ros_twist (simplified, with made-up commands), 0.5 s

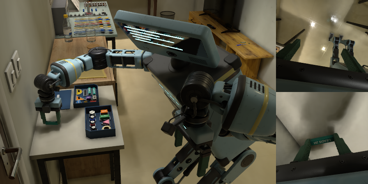R 618 -334 816, 1 0 -100, -92 39 -1, 59. L 297 361 1095, 0 0 -100, 0 -100 0, 110. Base. Camera 636 839 1641, -32 -80 -52, -93 37 0

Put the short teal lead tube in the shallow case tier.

right_twist: {linear: {x: -0.116, y: -0.131, z: 0.065}, angular: {x: 0.00, y: 0.01, z: -0.75}}
right_gripper: {position: 0.049}
left_twist: {linear: {x: 0.000, y: 0.000, z: 0.000}, angular: {x: 0.00, y: 0.00, z: 0.00}}
left_gripper: {position: 0.110}
cmd_vel: {linear: {x: 0.000, y: 0.000}, angular: {z: 0.000}}
